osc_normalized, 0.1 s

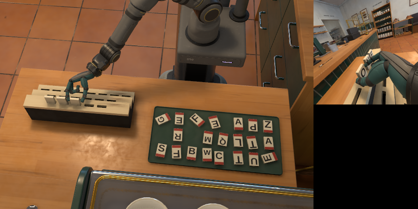R 474 -460 139, 90 -2 -43, -1 -100 2, 25, tips 12 14 105, 13 65 106, 5 38 53. Base. Camera 1171 -79 1334, -51 -6 -86, -10 99 -1

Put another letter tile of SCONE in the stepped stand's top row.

[-0.017, 0.004, 0.005, 0.000, 0.000, 0.000, 0.36, 0.000, 0.000, 0.000, 0.000, 0.000, 0.000, 0.000, 0.000, 0.000, 0.000, 0.000, 0.000]
